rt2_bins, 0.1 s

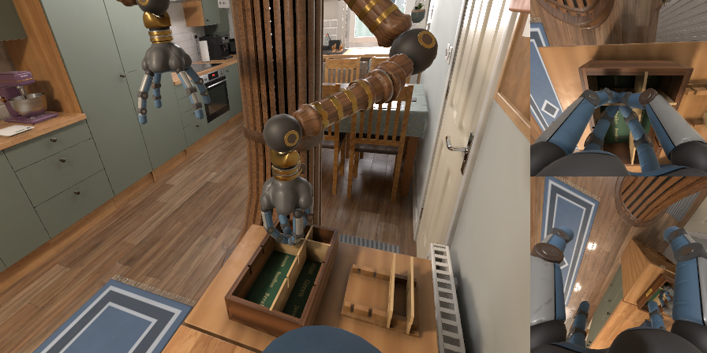R 405 44 350, 0 0 -100, 0 100 0, 195, tips 0 -110 179, 109 0 179, 0 109 179, -109 0 179. L 403 456 68, -1 2 -100, -89 45 2, 3, tips 0 11 177, 10 1 177, -2 -12 177, -12 -1 177. Base. Camera 865 843 580, -62 -62 -48, -67 74 -8

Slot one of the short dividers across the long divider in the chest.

0 128 128 128 128 128 128 0 128 128 128 128 128 128 128 128 128 128 128 128 128 128 128 128 128 128 255 130 147 141 155 134 149 120 102 148 102 120 147 128 128 128
